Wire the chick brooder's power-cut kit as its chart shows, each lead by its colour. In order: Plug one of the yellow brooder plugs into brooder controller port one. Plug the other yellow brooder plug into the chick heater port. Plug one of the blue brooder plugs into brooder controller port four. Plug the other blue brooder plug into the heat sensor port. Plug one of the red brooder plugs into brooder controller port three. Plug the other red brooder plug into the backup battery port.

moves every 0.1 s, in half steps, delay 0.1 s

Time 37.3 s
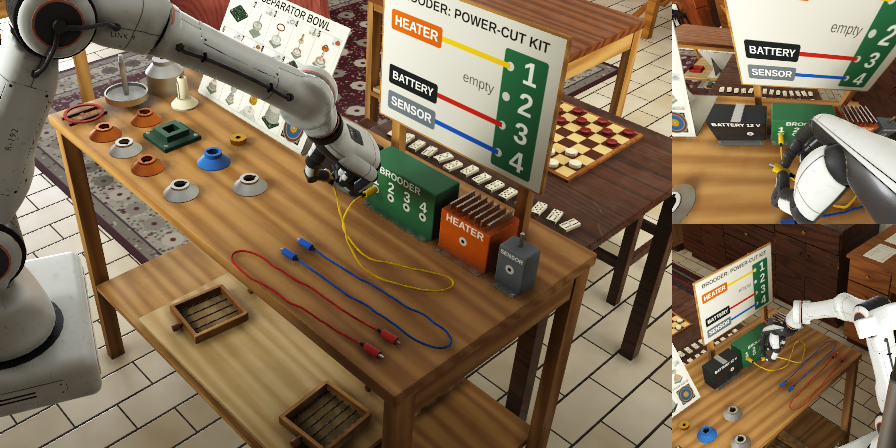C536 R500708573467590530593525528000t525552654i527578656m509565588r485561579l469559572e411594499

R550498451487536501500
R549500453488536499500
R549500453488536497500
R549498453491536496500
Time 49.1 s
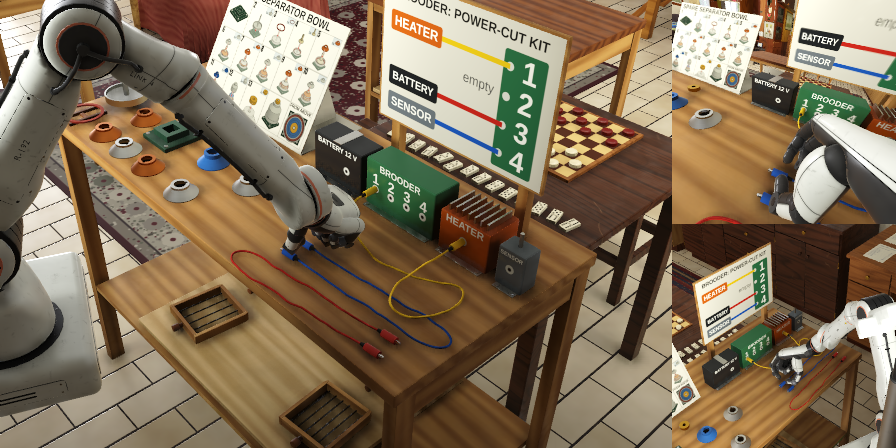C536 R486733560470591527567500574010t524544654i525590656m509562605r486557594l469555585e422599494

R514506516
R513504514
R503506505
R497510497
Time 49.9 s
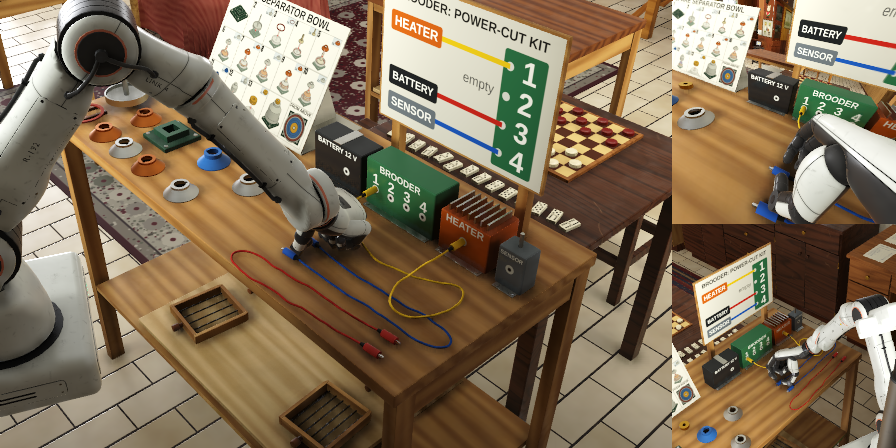C536 R489735563470592526568501574009t526546654i525590656m509562605r486557594l469555585e424601496

Rt498503501i500496500
Rt498504501i500495500
R492510498t498503501i501495500
Rt498501501i501495500
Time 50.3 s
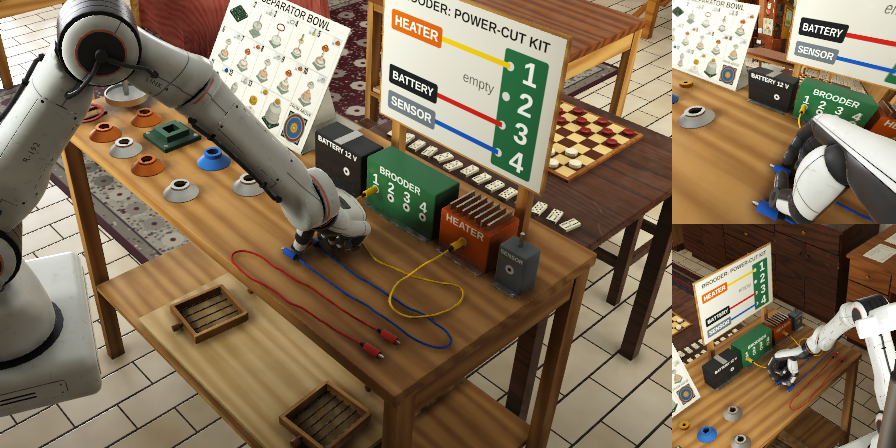C536 R488737562470592526567502574001t525551654i525585656m509562605r486557594l469555585e424602496

Rt499496500i500495500
Rt500501499i500497499m500500499r500500499
Rt501510495i502490494m500500496r500501496l501501497
Rt502520491i503484490m500500495r500500496l501501496
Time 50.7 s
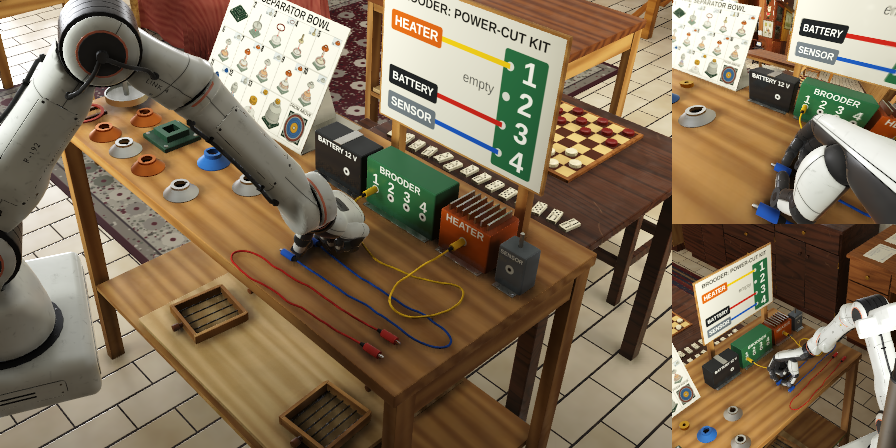C536 R488737562470592527567500574000t525551653i526582656m509562604r486557593l470555584e424602496

Rt502520490i503483489m500500495r500500496
Rt502520490i504481490m500500496r500500496l501501496
Rm500500496r500500496
Rm500500496r500501496l501501497
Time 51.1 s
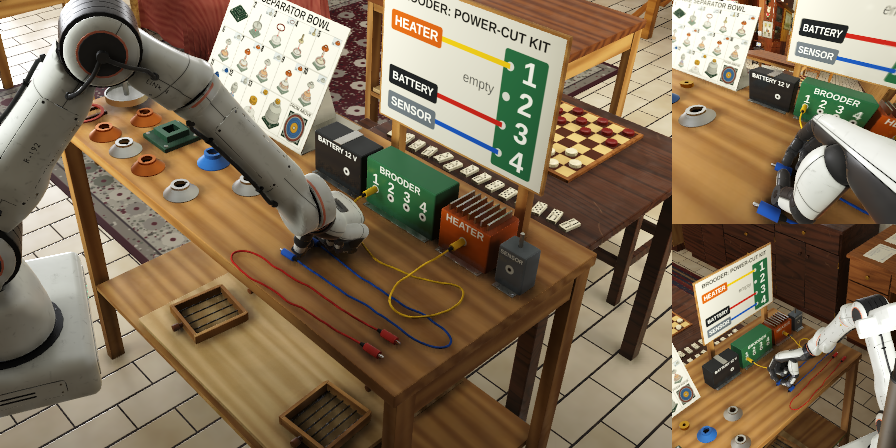C536 R488737562470591527568500574000t525553653i526580655m509562598r486557587l470557579e424602496

Rt503520490i504481489m500500496r500501496l500501497
Rm500500496r500501496l500501497
R499498498m500500496r499501496l500501497
hold
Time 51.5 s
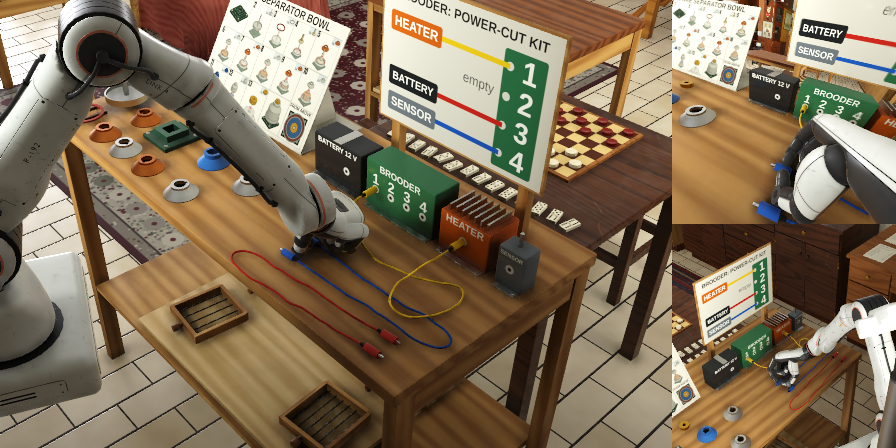C536 R488737562470591527568500574000t525553653i526580655m509562593r486558583l470558575e424602496

R498492499i504482490m500501497r499502498l500501498
R498482499t502515493i503486493m500501497r500502498l499501498
R501470498499500502500t501511495i502490495m500501497r500501497l500501497
R502456499499502504500t501508496i502492496m500502498r500502498l500501498
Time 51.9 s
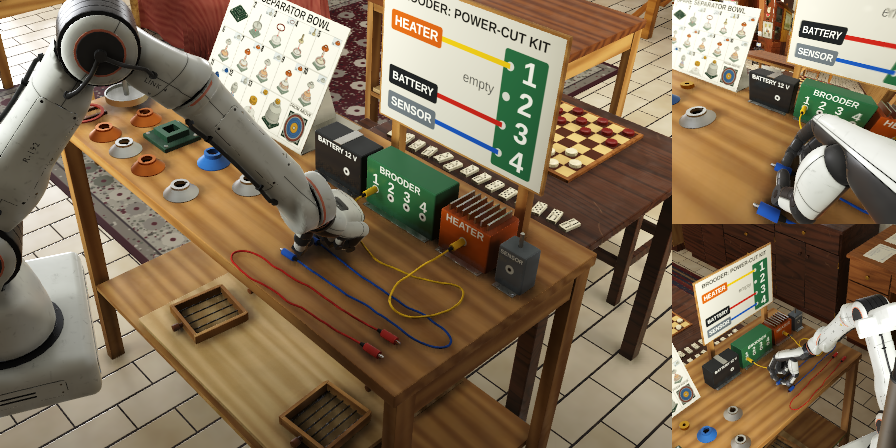C536 R488734562470591527568500574000t525553653i526580656m509563588r486560579l468560572e423600495

R507450498496506507500t501509496i501491496m500501500l501500500
R511454497492512514500
R516462496489516518500t502512494i502489494r499500501
R517468496489518518500t503514493i503486492m500500501
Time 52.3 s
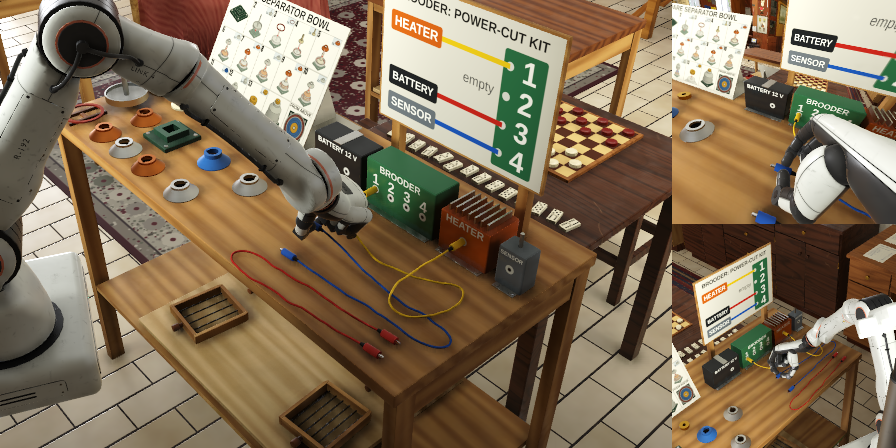C536 R490725562465590526572508569000t525553654i526581656m509564588r486561578l469560571e419597495

R517468496488520515500t503516492i503484491
R517470496486522513500t503519490i503483490
R519470497484524512500t503521489i504481489
R520472495485524511500
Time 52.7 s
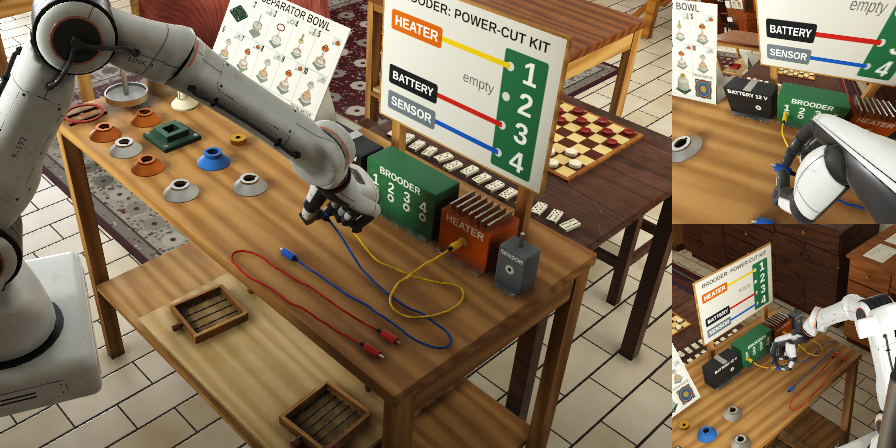C536 R494719561459588524581522555000t525553654i526580656m509564589r485561579l469560572e417596495

R522474495485526509500t503522488i504479488
R522478495484528506500
R522482495484528504500
R524486494484528504500
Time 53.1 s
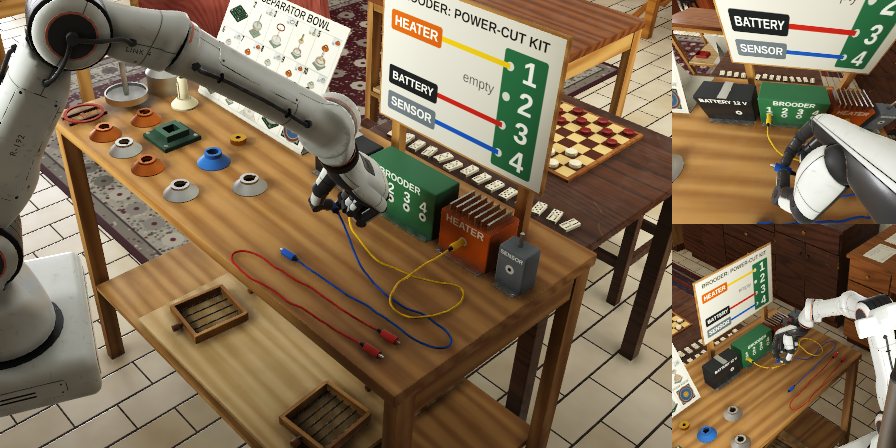C536 R500713560459588524589534531000t525554654i528580656m509564589r485561579l469560572e415596496

R525490492485530502500
R526492494485532500500
R526494494486532498500
R529496493486534496500
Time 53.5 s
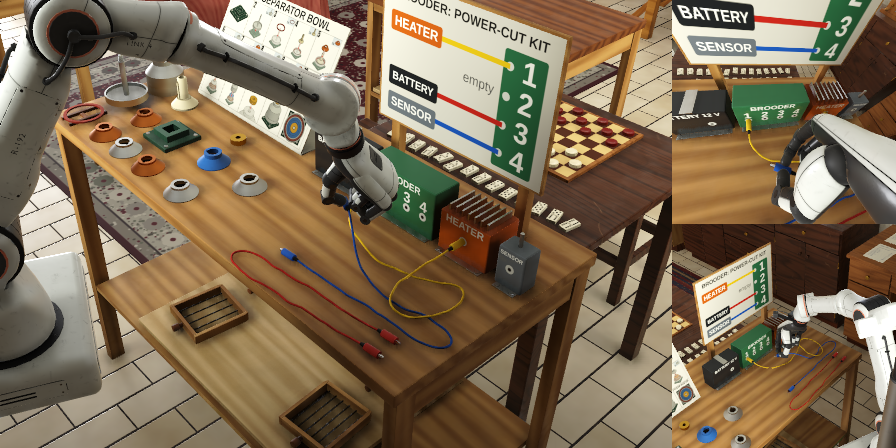C536 R506712559463590524593537508000t525554654i528580656m509564589r485561579l469560572e415596499

R527500492489534493500
R527502492490532491500
R525508492490532491500
R524510494490532491500
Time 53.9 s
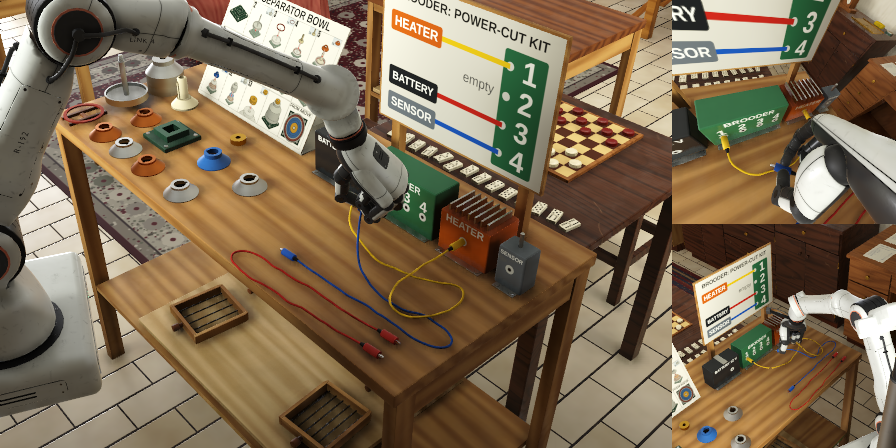C536 R513712558473593526593532482000t525554654i528580656m509564589r485561579l469560572e415597501

R520514493490532489500
R518514494493532488500t504522488
R516518494493530486500
R516524494494528484500
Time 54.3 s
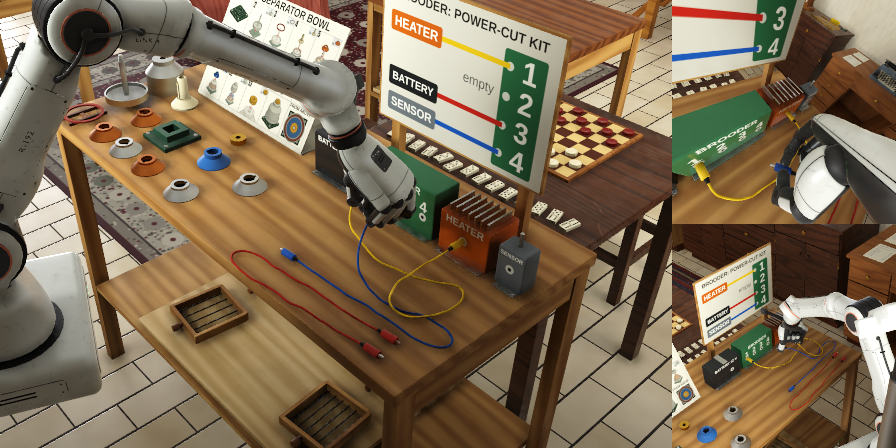C536 R519715557487596526588523458000t525554654i528580656m509564589r485561579l469560572e416598504

R516528496496528483500
R517530496496528483500
R517530498499526481500
R515528500501524480500
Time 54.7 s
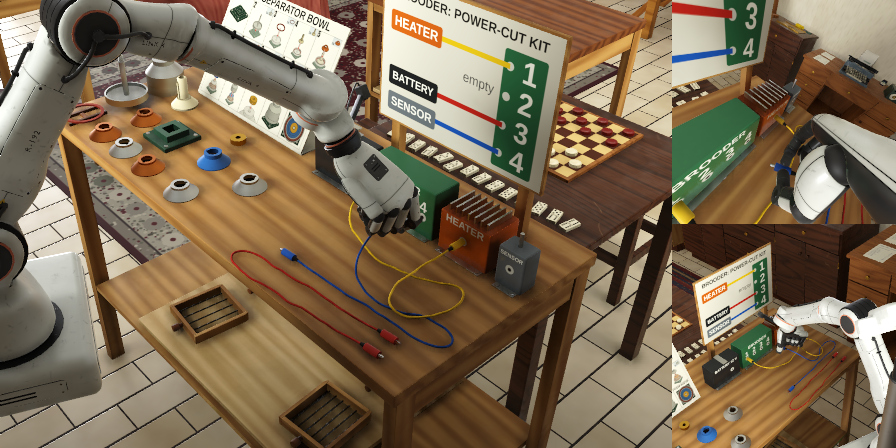C536 R524721556504597525580512441000t525554654i528580656m509564589r485561579l469560572e418601509

R512524503504522478500
R510520509504518478500
R508518510506516479500
R506514508506512485500
